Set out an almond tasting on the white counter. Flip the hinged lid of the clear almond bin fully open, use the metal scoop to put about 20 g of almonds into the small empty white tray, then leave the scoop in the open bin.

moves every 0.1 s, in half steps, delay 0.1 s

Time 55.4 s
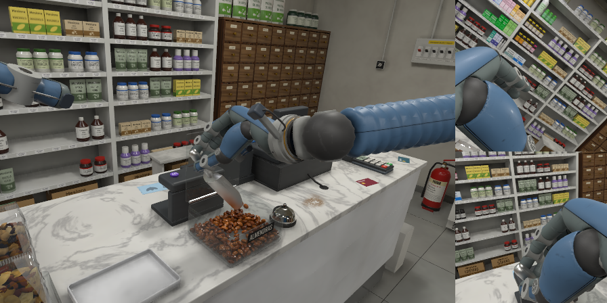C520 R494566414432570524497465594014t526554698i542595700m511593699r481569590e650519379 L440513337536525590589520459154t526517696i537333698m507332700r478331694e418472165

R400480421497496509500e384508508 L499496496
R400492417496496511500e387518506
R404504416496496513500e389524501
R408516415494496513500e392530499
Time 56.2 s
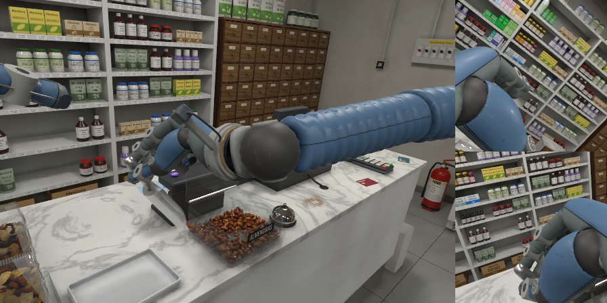C520 R464566391425564519498469595014t526554698i542595700m511593699r481569590e618523381 L440513337536525590589520459154t526517696i537333698m507332700r478331694e418472164

R437538435489500520500
R454536451487506522500e441568483
R475532472486512528500e457574483
R496530490485518533500e473578484
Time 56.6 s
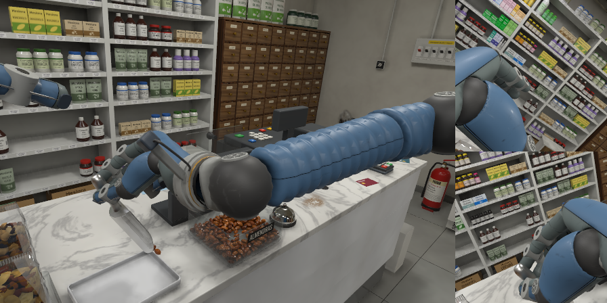C520 R452572380419557516500474597014t526554698i542595700m511593699r481569590e606530379 L440513337536525590589520459154t526517696i537333699m507332700r478331694e418472164

R515528506485524535500e481580483
R524528512484528537500
R533528515486532537500
R537528514488534536500
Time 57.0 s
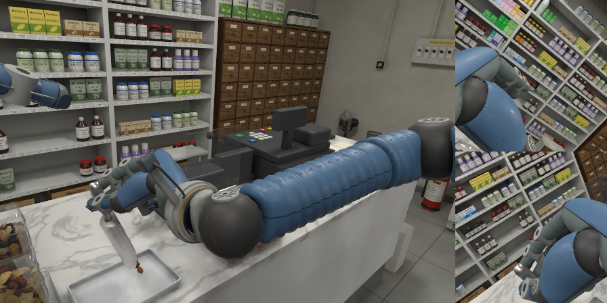C520 R452576380413544521515483597014t526554698i542595700m511593699r481569590e603542376 L440513337536525590589520459154t526517696i537333699m507332700r478331694e418472164

R539526514489536534500
R538526512491536532500
R534526509494528525500
R529528506495518519500
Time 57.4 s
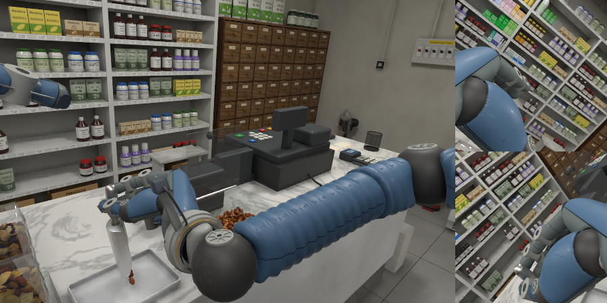C520 R457579383411529535535494593014t526554698i542595700m511593699r481569590e599553373 L440513337536525590589520459154t526517696i537333698m507332700r478331694e418472164

R521524503498508512500 L504496499
R512520502
R508514501
R504508499
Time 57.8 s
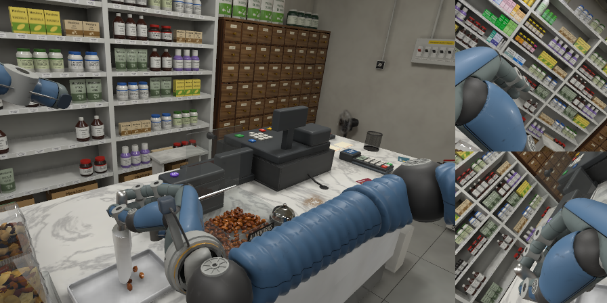C520 R460583384412521542542499591014t526554698i542595700m511593699r481569590e599559371 L440513337536525590589520459154t526517696i537333699m507332700r478331694e418472164

R504502499
R504492499
R506482501498500502500e504504499
R512478500499500504500
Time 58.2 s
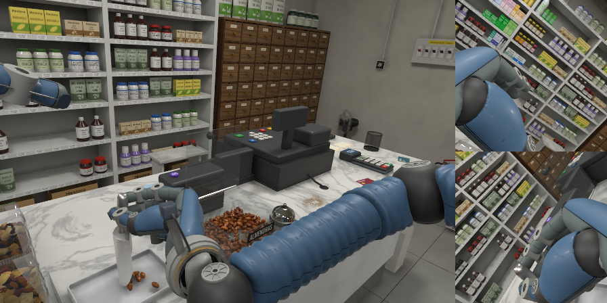C520 R460585384412521542542499591014t526554698i542595700m511593699r481569590e599559371 L440513336536525590589520459154t526517696i537333699m507332700r478331694e418472164

R525484502498500514500
R541496506498500523500
R552506508495500531500
R558512509495500535500
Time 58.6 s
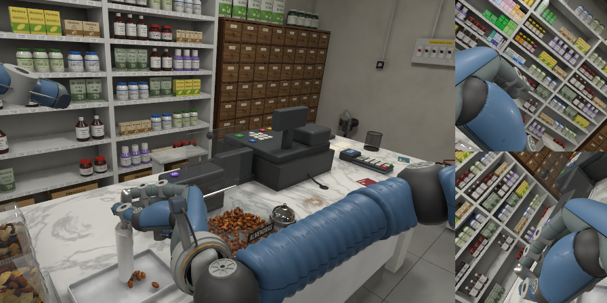C520 R463582384411517542542502591014t526554698i542595700m511593699r481569590e602560371 L440513336536525590589520459154t526517696i537333699m507332700r478331694e418472164

R558518507494500537500
R556520507496500537500
R554524506494500537500
R552524506496500537500
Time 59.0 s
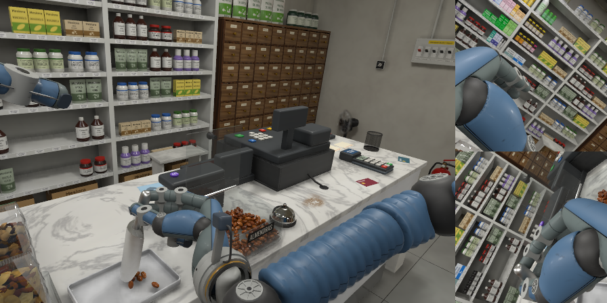C520 R471584386409501541541512590014t526554698i542595700m511593699r481569590e611566371 L440513337536525590589520459154t526517696i537333699m507332700r478331694e418472164

R550528506494500537500
R546528507495500535500
R537524506494500529500e525540482
R527516504497500521500e516530485
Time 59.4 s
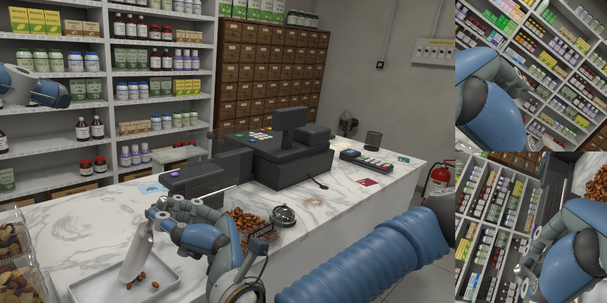C520 R479587386410484541537522590014t526554698i542595700m511593699r481569590e617572369 L440513337536525590589520459154t526517696i537333699m507332700r478331694e418472164

R512504500498500511500
R497488496500500500500
R473464494501500484500
R452440491505498469500
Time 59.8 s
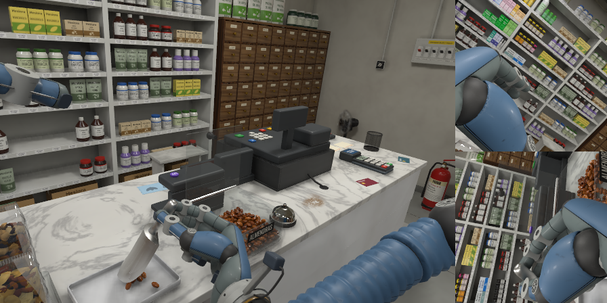C520 R482589387412477541535526590014t526554698i542595700m511593699r481569590e620575367 L440513337536525590589520459154t526517696i537333698m507332700r478331694e418472164

R438430492507494456500
R434432490511492452500
R434442490510488450500
R433450488513486451500
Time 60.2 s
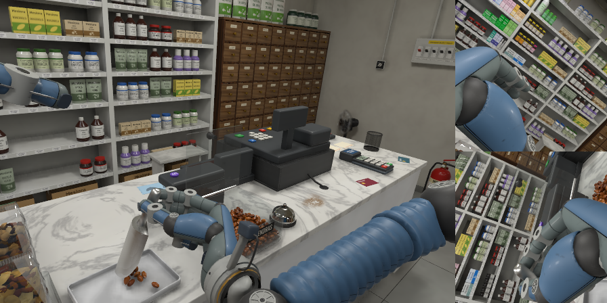C520 R473582386408493539538516591014t526554698i542595700m511593699r481569590e614566371 L440513337536525590589520459154t526517696i537333698m507332700r478331694e418472165

R431456487513486451500e454430517
R433462484513484451500e454432513
R435464484513482453500
R443468483515482453500
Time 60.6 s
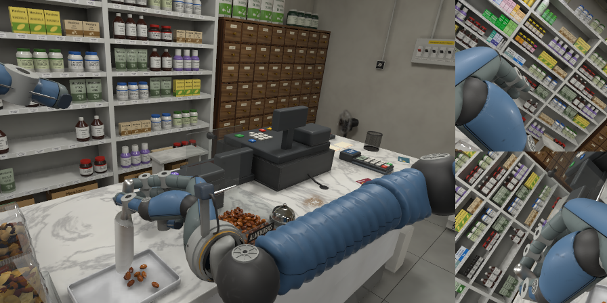C520 R462576384407516533533501594014t526554698i542595700m511593699r481569590e607555374 L440513337536525590589520459154t526517696i537333699m507332700r478331694e418472165

R451470481515478457500
R458474478517476457500
R464476477518474459500
R466480477518472459500
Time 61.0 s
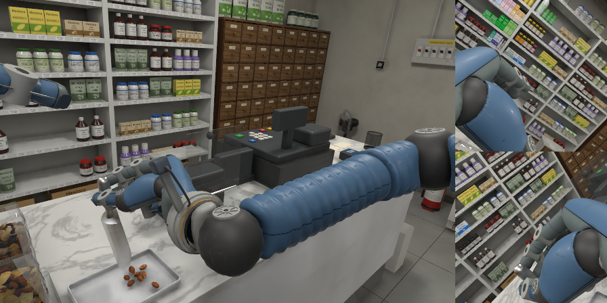C520 R453574381410537525522488597014t526554698i542595700m511593699r481569590e602543376 L440513337536525590589520459154t526517696i537333699m507332700r478331694e418472164

R470484474518472459500e485436504
R472488474518474461500
R482492478514480472500
R492494487
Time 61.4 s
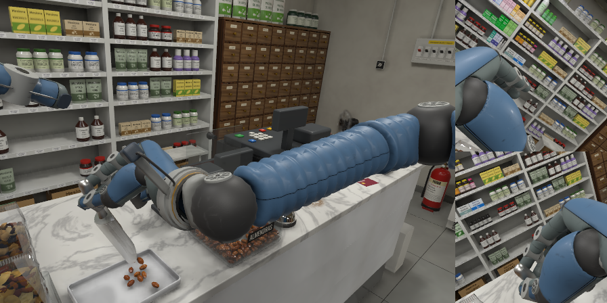C520 R447573377418554517503476597014t526554698i542595700m511593699r481569590e600532377 L440513337536525590589520459154t526517696i537333698m507332700r478331694e418472164

hold
hold
hold
hold
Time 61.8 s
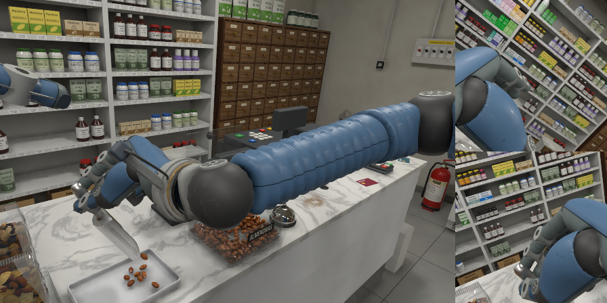C520 R446573375421560514497472596014t526554698i542595700m511593699r481569590e599529377 L440513336536525590589520459154t526517696i537333698m507332700r478331694e418472164

R530482524502502498500
R558470549505504495500
R585456576507506495500e580466520
R597452586507506493500e594470520
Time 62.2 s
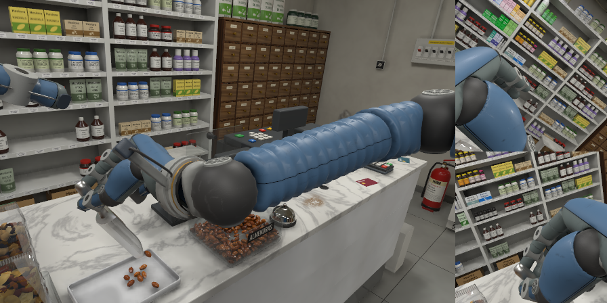C520 R449571378422560516497472596014t526554698i542595700m511593699r481569590e602527378 L439513336536525590589520459154t526517696i537333698m507332700r478331694e418472164

R599452588507506493500
R599454588505506493500
R601456587504506497500
R607460586500506502500e620486505
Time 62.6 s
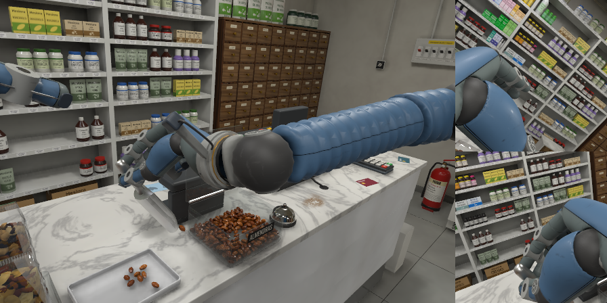C520 R464565391424562520499468595014t526554698i542595700m511593699r481569590e618522381 L440513337536525590589520459154t526517696i537333699m507332700r478331694e418472164

R615466585497504509500e634502499
R621470586492502515500
R625478586487500522500t505527491
R625484584484498529500
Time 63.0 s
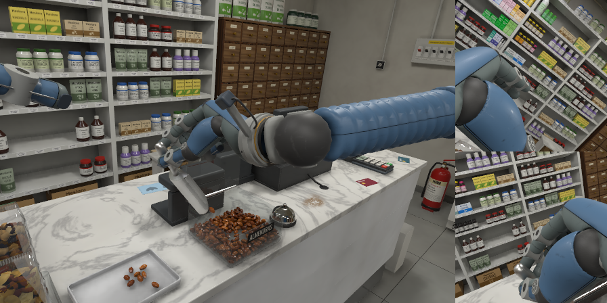C520 R481560404423560521502469595014t526554698i542595700m511593699r481569590e639520381 L440513337536525590589520459154t526517696i537333698m507332700r478331694e417472164

R619494576481498533500
R612504567479498536500e635536460
R600518555478498538500
R588530547476500540500
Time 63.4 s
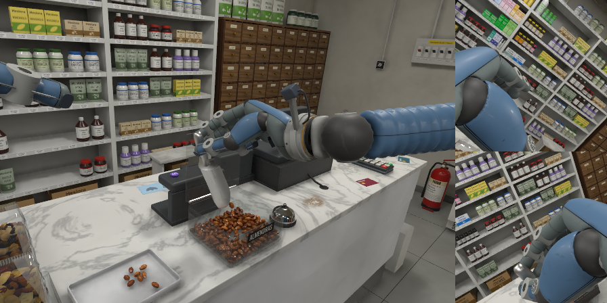C520 R499558416414548515505478598014t526554698i542595700m511593699r481569590e664523375 L440513337536525590589520459154t526517696i537333699m507332700r478331694e418472164

R577540540474500543500
R570552533473502545500
R565560528473502545500
R565568526473502545500
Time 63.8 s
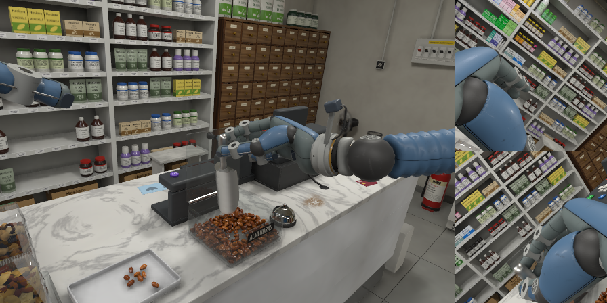C520 R511562423405529509507493599014t526554698i542595700m511593699r481569590e678530368 L440513337536525590589520459154t526517696i537333699m507332700r478331694e418472164

R565572528473502545500
R566576530471500545500
R566580532471500545500
R566580534472500543500e504560485
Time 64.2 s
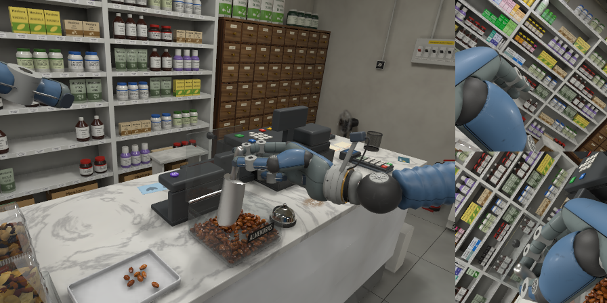C520 R521572427400506507507508599014t526554698i542595700m511593699r481569590e684537364 L440513337536525590589520459154t526517696i537333699m507332700r478331694e418472164

R560570531477500534500e500552488
R551556526482502525500
R540538520488502514500
R531526517
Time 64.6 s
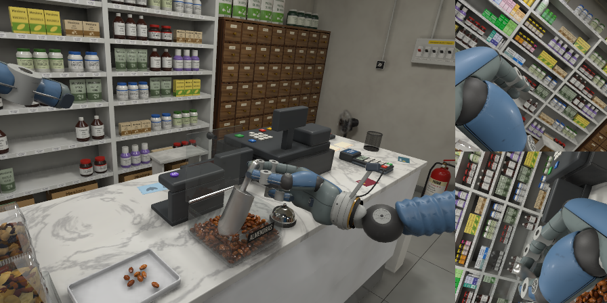C520 R530583433401486506503522598014t526554698i542595700m511593699r481569590e686545362 L440513337536525590589520459154t526517696i537333699m507332700r478331694e418472164

R525518516
R523512515500502498500
R521508515501502496500
R522506513
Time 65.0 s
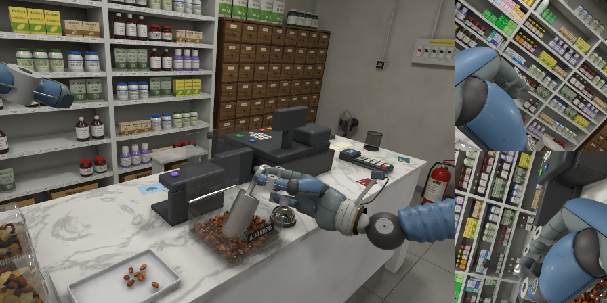C520 R535587436402483507503524597014t527554698i542595700m511593699r481569590e687546361 L440513337536525590589520459154t526517696i537333699m507332700r478331694e418472164

R520502513503500493500
R520500513505500493500
R518496511505500491500
R516494512507500491500
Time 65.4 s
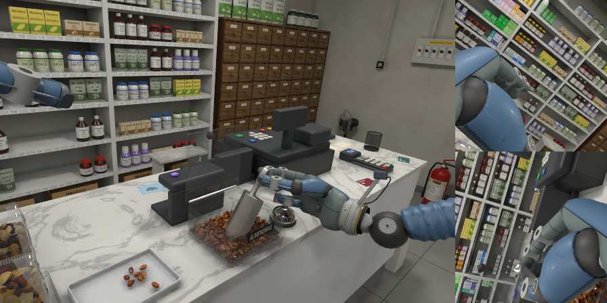C520 R538588438401485508504523597014t527554698i542595700m511592699r481569590e688545360 L440513337536525590589520459154t526517696i537333699m507332700r478331694e418472164

R514490510506500489500
R513490508508500489500
R513490508508500489500
R513490508508500489500
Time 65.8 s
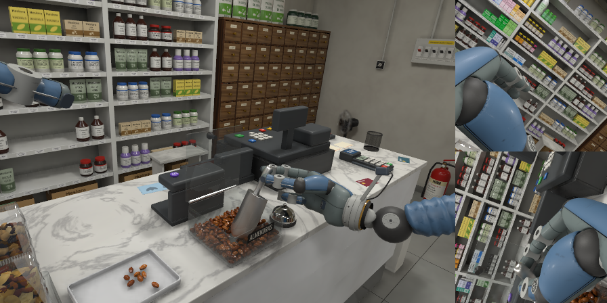C520 R540588440401490507505520598014t527554698i542596700m511592699r481569590e690543360 L440513337536525590589520459154t526517696i537333699m507332700r478331694e418472164

R513488508506500489500
R511488508506500489500
R505484503508500487500
R496482499512500484500t502527491m499493497
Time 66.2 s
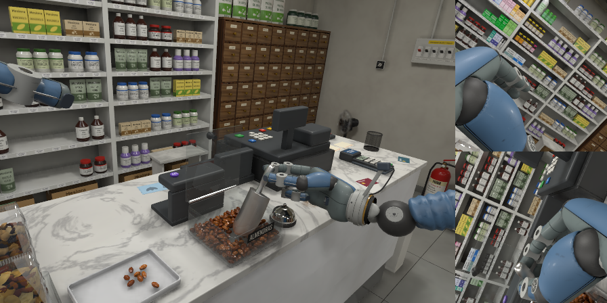C520 R542587441400496507506517598013t528554698i542596700m511591699r481569590e691541359 L440513337536525590589520459154t526517696i537333699m507332700r478331694e418472164

R480474487517500477500
R464468477520500471500
R453464469523500466500
R443466462524500462500
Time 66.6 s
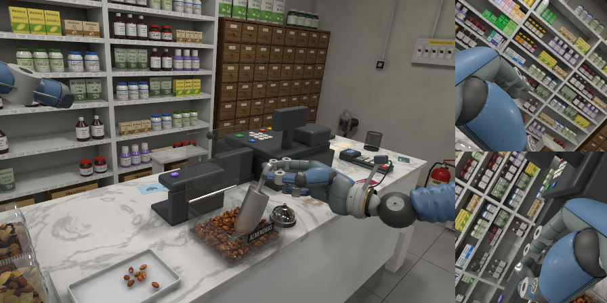C520 R540586441400506507507510599013t528554698i542596700m510590699r481569590e692538359 L440513337536525590589520459154t526517696i537333698m507332700r478331694e418472164

R439470459526500459500
R435472458526500459500
R432476454528500457500e454490530
R430480452528498457500
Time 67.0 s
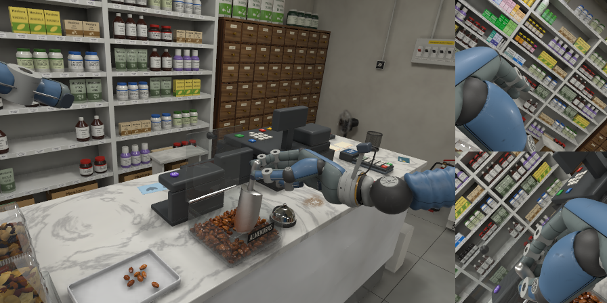C520 R531582436404525510509496600013t527555698i542596700m510590699r481569590e689534362 L440513337536525590589520459154t526517696i537333698m507332700r478331694e418472164

R427486449529498455500
R427492451529498453500
R425494449529498453500
R425496451527498453500
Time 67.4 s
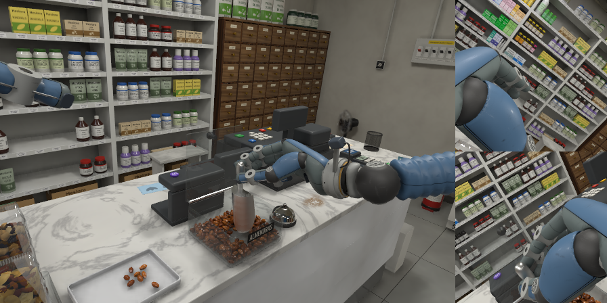C520 R521581430412546515506480598013t527555698i542596700m510591699r481569590e681532367 L440513337536525590589520459154t526517696i537333699m507332700r478331694e418472165

R427492451527498455500
R427488451527498455500e397484541
R429484448529500455500
R429484450529500453500
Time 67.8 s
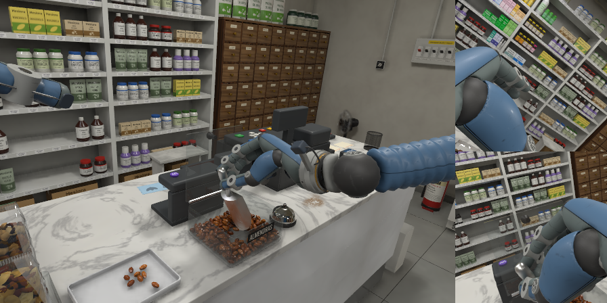C520 R510582423426564522499466594013t527555698i542596700m510591699r481569590e668529373 L440513337535525590589520459154t526517696i537333699m507332700r478331694e418472165

R429486450529500453500t502526491i498484495
R430490452527500453500
R432496454527500453500e362476522
R435500458527500455500
